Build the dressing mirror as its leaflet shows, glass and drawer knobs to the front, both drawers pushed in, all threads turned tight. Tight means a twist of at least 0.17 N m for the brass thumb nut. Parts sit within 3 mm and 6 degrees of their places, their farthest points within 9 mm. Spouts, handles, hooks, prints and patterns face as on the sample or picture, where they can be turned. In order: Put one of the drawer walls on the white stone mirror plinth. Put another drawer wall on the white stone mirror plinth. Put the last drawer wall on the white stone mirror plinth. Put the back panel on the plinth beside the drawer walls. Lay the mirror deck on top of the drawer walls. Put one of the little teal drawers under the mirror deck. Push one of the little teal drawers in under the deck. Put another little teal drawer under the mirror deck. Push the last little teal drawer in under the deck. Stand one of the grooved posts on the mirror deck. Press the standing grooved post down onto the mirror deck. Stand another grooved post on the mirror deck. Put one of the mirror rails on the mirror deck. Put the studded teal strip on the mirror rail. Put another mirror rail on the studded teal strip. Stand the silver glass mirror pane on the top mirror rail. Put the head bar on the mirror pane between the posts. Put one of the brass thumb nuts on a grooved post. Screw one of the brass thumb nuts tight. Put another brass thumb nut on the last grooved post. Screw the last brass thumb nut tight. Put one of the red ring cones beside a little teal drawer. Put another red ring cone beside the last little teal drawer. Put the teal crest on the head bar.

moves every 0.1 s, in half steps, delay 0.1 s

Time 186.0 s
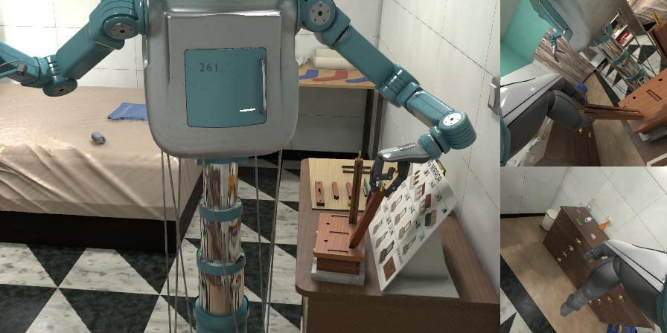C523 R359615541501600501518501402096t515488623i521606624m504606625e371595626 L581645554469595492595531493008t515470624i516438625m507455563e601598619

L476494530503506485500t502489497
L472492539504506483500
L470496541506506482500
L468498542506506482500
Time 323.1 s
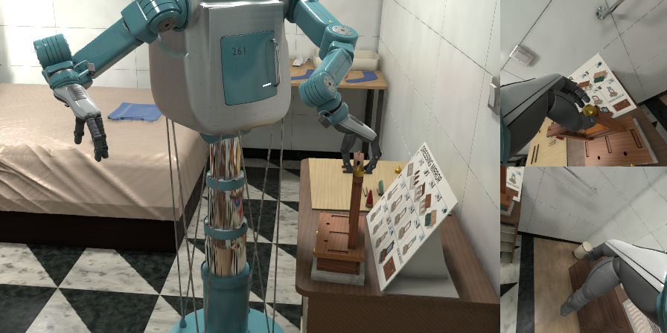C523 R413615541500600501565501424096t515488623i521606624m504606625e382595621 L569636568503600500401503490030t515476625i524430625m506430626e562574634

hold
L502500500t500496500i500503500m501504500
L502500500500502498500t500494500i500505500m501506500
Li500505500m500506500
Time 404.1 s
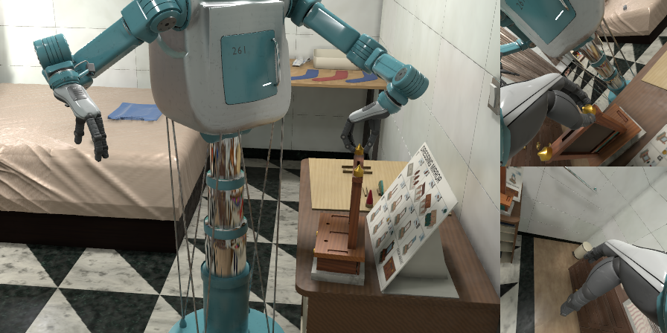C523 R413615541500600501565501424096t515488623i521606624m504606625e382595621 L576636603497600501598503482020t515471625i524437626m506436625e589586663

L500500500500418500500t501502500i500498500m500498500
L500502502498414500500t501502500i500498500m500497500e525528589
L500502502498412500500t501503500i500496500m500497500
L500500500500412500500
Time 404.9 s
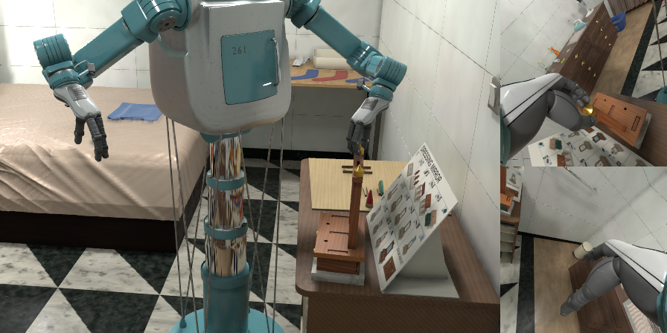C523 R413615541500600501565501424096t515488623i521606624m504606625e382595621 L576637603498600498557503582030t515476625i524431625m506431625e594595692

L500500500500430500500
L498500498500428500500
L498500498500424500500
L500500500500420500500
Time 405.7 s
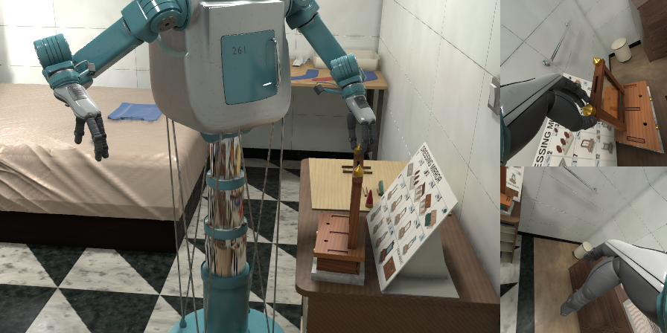C523 R413615541500600501565501424096t515488623i521606624m504606625e382595621 L576637603501600497449503586030t515476625i524431626m506431625e582608696

L500500500502438498500
L498502500502460500500
L500502500502480500500
hold
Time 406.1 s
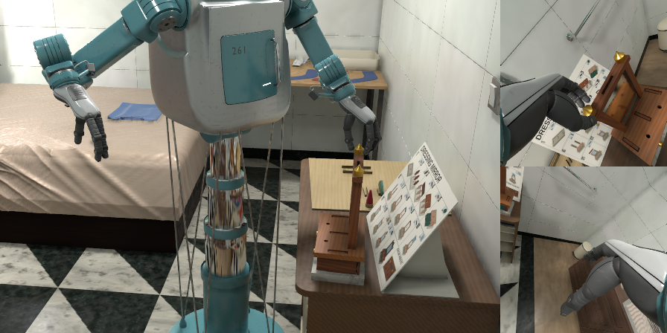C523 R413615541500600501565501424096t515488623i521606624m504606625e382595621 L576636603502600498420503560030t515476625i524431626m506431625e572614687

L500500500
hold
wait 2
L502500502500502500500t500494500i500506500m500504500
hold
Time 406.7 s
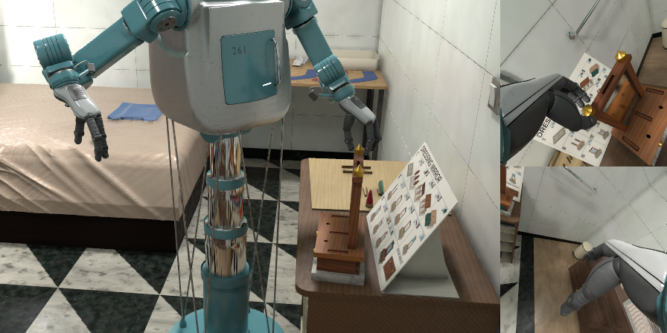C523 R413615541500600501565501424096t515488623i521606624m504606625e382595621 L576637603503600498419503559029t515476625i524431626m506431625e571614686

L502502502500504500500t500494500i500506500m500504500
Lt500495500i500505500m500505500
L502500500500504500500t500500499i500501500
L500500500500506500500t500496499i499503499m500500499
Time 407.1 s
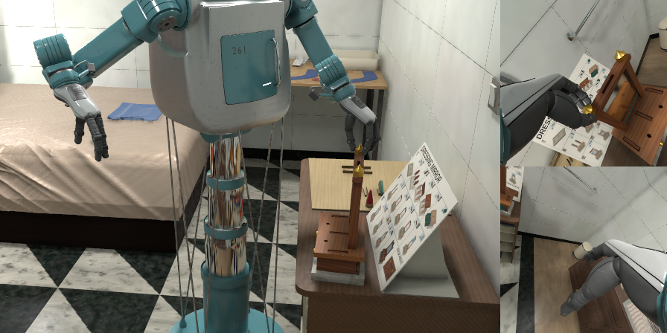C523 R413615541500600501565501424096t515488623i521606624m504606625e382595621 L576637604503600498421503561020t515471625i524437626m506436625e572614687

L500502502500516500500t501490498i499504499m500501499
L500502502500528500500t501489498i499504499
L500502502500548500500m500502499
L500502500500568500500i499506498m500503499
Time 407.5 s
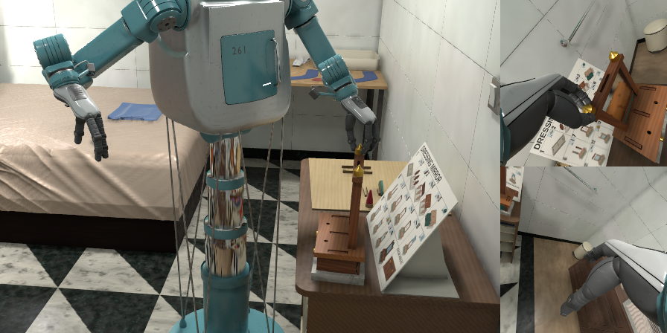C523 R413615541500600501565501424096t515488623i521606624m504606625e382595621 L576637604503600498431503573018t516469625i524436626m506436625e574613690

L500502500500580500500t500491497m500504499
L500502502500584502500t500490497i499507498
L500502502500584502500t500489497
L500502500500582502500
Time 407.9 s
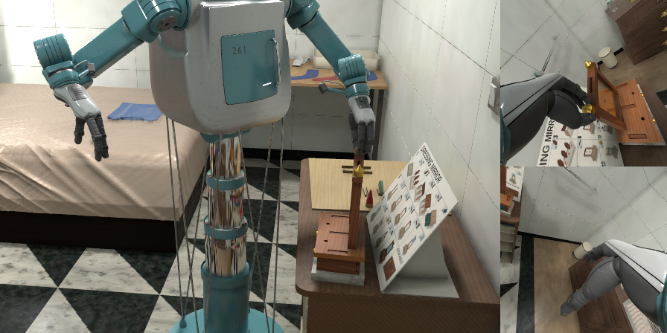C523 R413615541500600501565500424096t515488623i521606624m504606625e382595621 L576637604501600497490503599018t516469624i524437626m506436625e587603699

L502502500500576502500
L502502500500572500500
L502500500500568500500
L500500500500568502500
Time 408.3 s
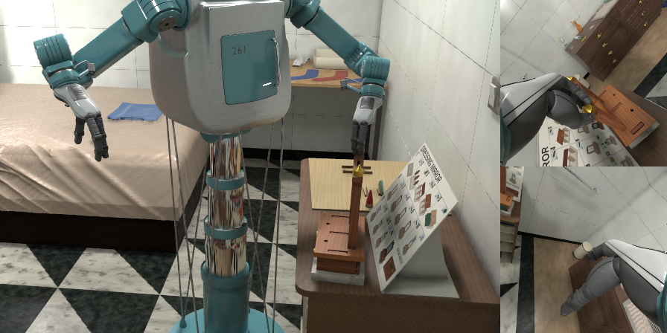C523 R413615541500600501565501424096t515488623i521606624m504606625e382595621 L577637604499600497542503591018t515469624i524437626m506436625e594596697

L498502500500570502500
L500502500500572500500
L500502498500578500500
L500502498500582500500
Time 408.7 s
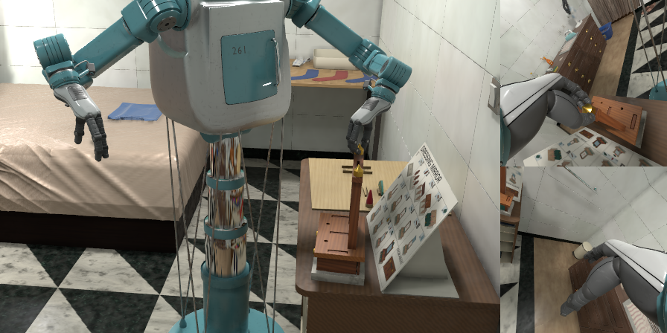C523 R413615541500600501565501424096t515488623i521606624m504606625e382595621 L576637604498600498577503563018t515469624i524437626m506436625e595593690

L500500498500586500500
L500500500500586500500
L500502498500586500500
L500502498500586498500
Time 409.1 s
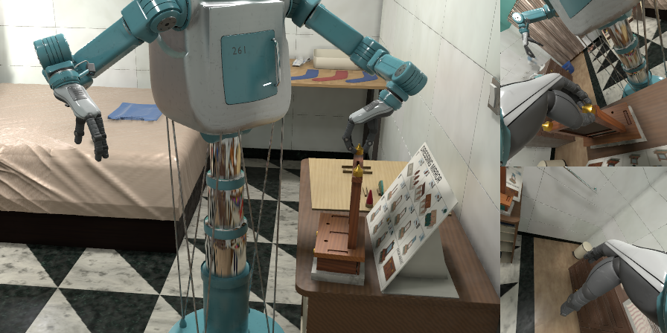C523 R413615541500600501565501424096t515488623i521606624m504606625e382595621 L576637604496600500600504506018t515469624i524437626m506436625e593588673

L500500498500584498500
L500500500500578500500e468464429
L500500500502558500500
L502500500500536498500e489476470
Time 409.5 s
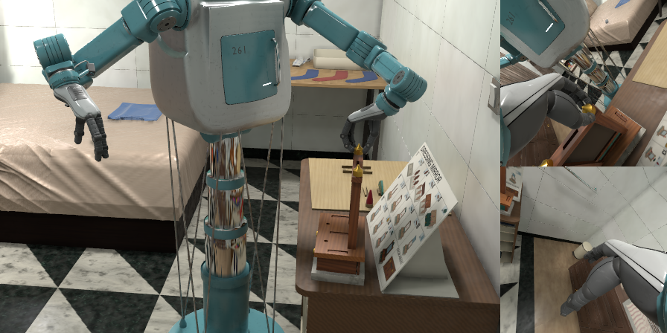C523 R413615541500600501565501424096t515488623i521606624m504606625e382595621 L576637604496600502587504450018t515469624i524437626m506436625e586582656

L500500500500518498500
hold
hold
hold
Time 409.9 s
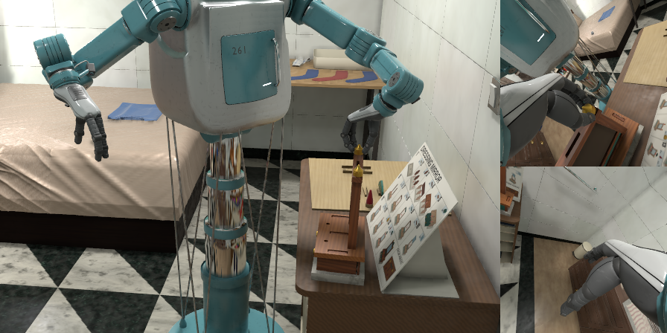C523 R413615541500600501565501424096t515488623i521606624m504606625e382595621 L576637604497600503580504440018t515469624i524437626m506436625e585578652

L500500500500488500500t500495499i499503499m500502499e510494508
L500500500500472500500t499500500i500501500m500501500
L500500500500450500500t500501500i500499500m500499500e533502540
L500500500498432500500t501501500i500498500m500498500
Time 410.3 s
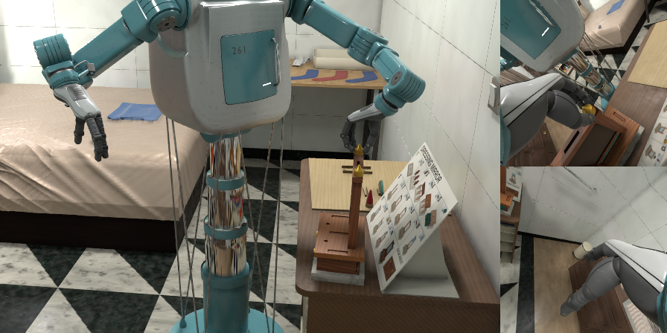C523 R413615541500600501565501424096t515488623i521606624m504606625e382595621 L576637604497600502590503457020t514471625i524436626m507436625e588578656

L500500500500420500500t501501500i500497500m500497500
L500498502500414500500t501502500i500497500m500497500
L500500502500412500500t500504500i500495500m500496500
L500500502498412500500i500497500m500498500
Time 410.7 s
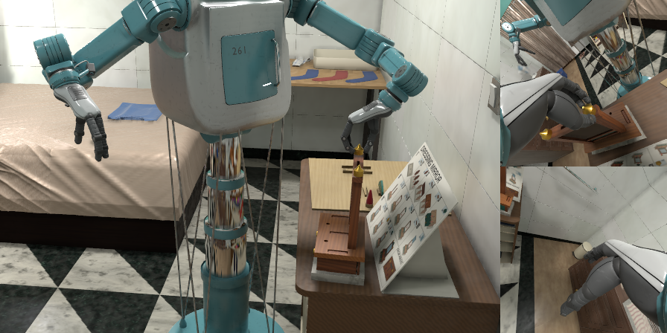C523 R414615541500600501565500424096t515488623i521606624m504606625e382595621 L576637604497600501600502509025t515473625i524433626m507432625e595582669

L500500500498414500500
L500500500498416500500
L500500500498422502500
L500498500498426502500
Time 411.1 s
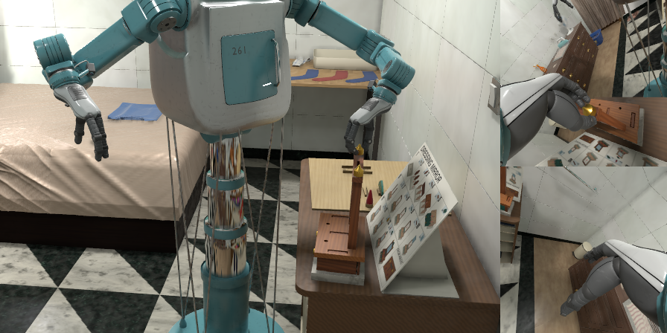C523 R413615541500600501565500424096t515488623i521606624m504606625e382595621 L576637604498600498571503570030t515476625i524431626m507431625e600585690

L500500500500432500500
L498500500500436500500
L498500500500438502500
L498500500500436502500
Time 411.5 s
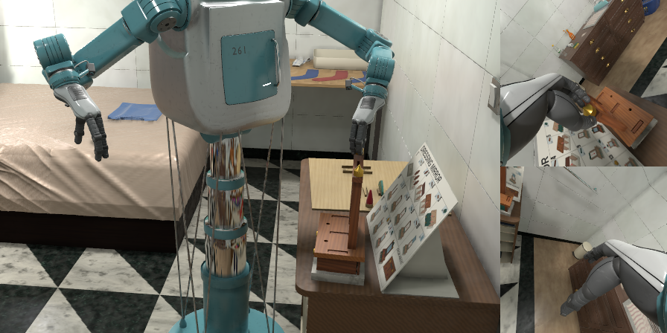C523 R413615541500600501565501424096t515488623i521606624m504606625e382595621 L576637604499600497536503593030t515476625i524431626m507431625e600586696

L500502500500432500500
L500500500500428498500
L500500500500422498500
L500500498500416500500
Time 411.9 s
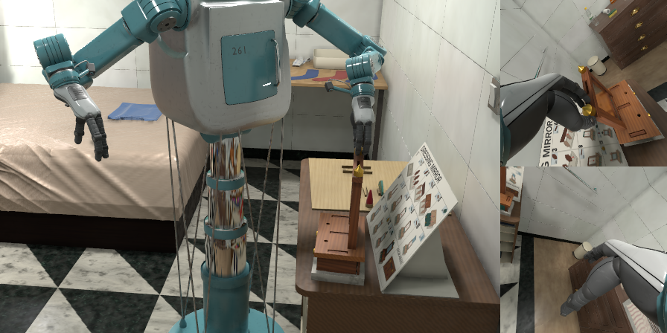C523 R413615541500600501565501424096t515488623i521606624m504606625e382595621 L576637604501600497486503599030t515476625i524431626m507431625e597592699

L500500498498412500500
L500500498500412498500
L500500500502416498500
L500500500502422500500
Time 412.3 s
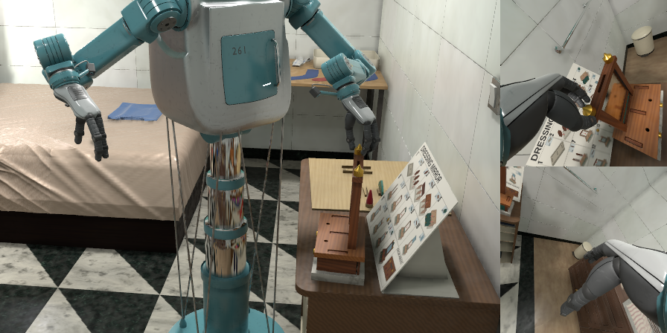C523 R413615541500600501565501424096t515488623i521606624m504606625e382595621 L576636604503600498425503567030t515476625i524431626m507431625e585604688

L498502500500440500500
L498502498502460498500
L500502500502480498500
hold
